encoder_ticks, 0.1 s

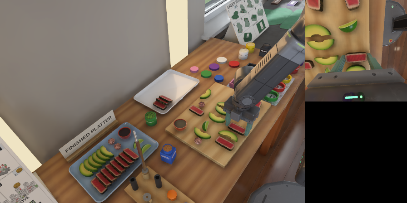R joints -22 37 116 0 27 117, 397 62 31, -1 0 -100, -100 9 0, 68. Torso joints 465. Base. Camera 245 641 693, 53 -52 -67, -77 -63 -12
1803,2470,3370,2045,2355,3381,68,465,0,0,2048

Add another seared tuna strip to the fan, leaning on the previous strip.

1804,2471,3369,2045,2355,3380,65,465,0,0,2048
